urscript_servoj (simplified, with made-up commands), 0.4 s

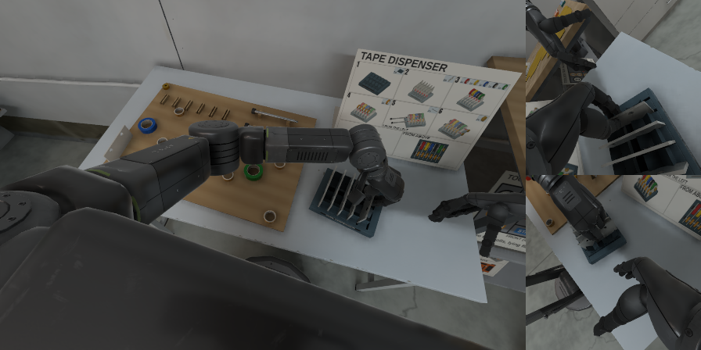R joints 48 70 -64 85 112 -79 -10, 333 -358 139, -71 27 -65, 68 53 -51, 96, tips 15 -12 123, 21 106 124, 4 106 125, -13 107 122, -28 104 102. L joints 56 -1 -80 74 63 -55 -27, 388 -185 80, 10 3 -99, 7 100 4, 0, tips 14 -39 124, 24 -52 125, 6 -54 125, -10 -43 56, -22 -42 51. Torso joints 349. Base. Head 19 61. Camera 58 17 673, 45 16 -88, 32 -95 -1
right: servoj([0.8352, 1.2152, -1.1118, 1.4776, 1.9503, -1.3774, -0.1710])
right: rq_move(0)
right: set_thumb([0.015, -0.012, 0.123])
right: set_index([0.021, 0.106, 0.124])
right: set_middle([0.004, 0.106, 0.125])
right: set_ring([-0.013, 0.107, 0.122])
right: set_little([-0.028, 0.104, 0.102])
left: servoj([0.9692, -0.0155, -1.3992, 1.2997, 1.1029, -0.9637, -0.4698])
left: rq_move(255)
left: set_thumb([0.014, -0.039, 0.124])
left: set_index([0.024, -0.052, 0.125])
left: set_middle([0.006, -0.054, 0.125])
left: set_ring([-0.010, -0.043, 0.056])
left: set_little([-0.022, -0.042, 0.051])
set_torso([0.349])
set_base([0.000, 0.000, 0.0000])
set_head([0.3257, 1.0616])

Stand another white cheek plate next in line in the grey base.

right: servoj([0.8356, 1.2157, -1.1116, 1.4785, 1.9505, -1.3777, -0.1703])
left: servoj([1.0296, -0.0518, -1.4778, 1.2742, 1.1042, -0.9796, -0.4040])
left: set_thumb([0.017, -0.056, 0.118])
left: set_index([0.022, -0.044, 0.122])
left: set_middle([0.006, -0.048, 0.122])
left: set_ring([-0.011, -0.043, 0.055])
